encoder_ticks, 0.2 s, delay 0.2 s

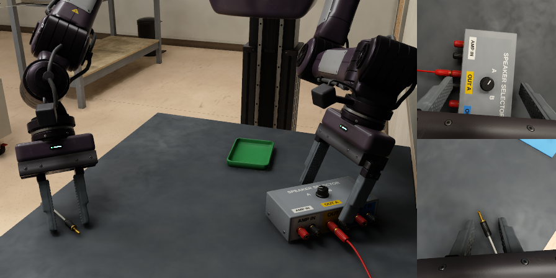R joints 84 10 -127 33 -24 28 -82, 764 -116 836, 40 37 -84, 68 -74 0, 35. L joints 30 -11 24 84 -9 -101 -60, 610 241 864, 22 -27 -94, -78 -63 0, 100. Torso joints 717. Camera 1235 273 1229, -86 -30 -41, -34 94 0
3006,2158,601,2419,1774,2371,1112,35,2391,1925,2322,3000,1941,900,1366,100,717

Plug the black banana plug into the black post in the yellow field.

3002,2154,599,2410,1775,2376,1112,2,2391,1926,2322,2999,1941,899,1366,60,716
